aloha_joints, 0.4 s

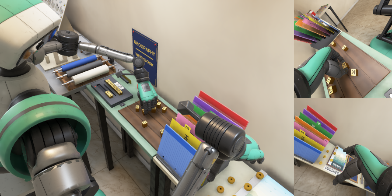R joints -8 64 53 120 75 -97 8, 380 -459 1093, 0 0 -100, 100 0 0, 96, tips 15 -12 123, 21 106 124, 4 106 125, -13 107 122, -28 104 102. L joints 80 35 -91 82 113 -60 -68, 482 49 834, -1 0 -100, 23 97 0, 7, tips 15 -30 125, 15 -62 126, 6 -43 74, -10 -40 66, -22 -39 60. Torso joints 256. Base. Camera 24 -621 1585, 44 63 -64, 82 -58 0
[1.399, 0.616, -1.587, 1.431, 1.975, -1.054, -1.186, 0.08, 0.015, -0.030, 0.125, 0.015, -0.062, 0.126, 0.006, -0.043, 0.074, -0.010, -0.040, 0.066, -0.022, -0.039, 0.060, -0.131, 1.111, 0.919, 2.095, 1.313, -1.692, 0.145, 1.00, 0.015, -0.012, 0.123, 0.021, 0.106, 0.124, 0.004, 0.106, 0.125, -0.013, 0.107, 0.122, -0.028, 0.104, 0.102, 0.256, 0.000, 0.000, 0.000]

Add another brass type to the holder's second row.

[1.414, 0.629, -1.579, 1.451, 1.975, -1.068, -1.170, 0.00, 0.016, -0.047, 0.120, 0.017, -0.047, 0.120, 0.006, -0.044, 0.069, -0.010, -0.040, 0.061, -0.020, -0.039, 0.055, -0.131, 1.110, 0.920, 2.096, 1.314, -1.693, 0.144, 1.00, 0.015, -0.012, 0.123, 0.021, 0.106, 0.124, 0.004, 0.106, 0.125, -0.013, 0.107, 0.122, -0.028, 0.104, 0.102, 0.256, 0.000, 0.000, 0.000]
